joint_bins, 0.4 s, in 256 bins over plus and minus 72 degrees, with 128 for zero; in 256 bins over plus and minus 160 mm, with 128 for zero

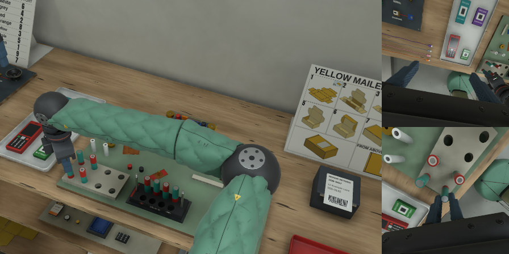R joints 102 9 -96 99 -79 84 -48, 657 212 879, 0 0 -100, -69 -73 0, 16. L joints 104 61 -75 94 99 -116 35, 748 477 1112, 0 0 -100, 0 -100 0, 110. Torso joints 481. Camera 122 -286 1689, 70 19 -69, 33 -94 7

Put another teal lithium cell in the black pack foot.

131 129 131 127 131 131 127 1 128 128 128 128 128 128 128 255 128
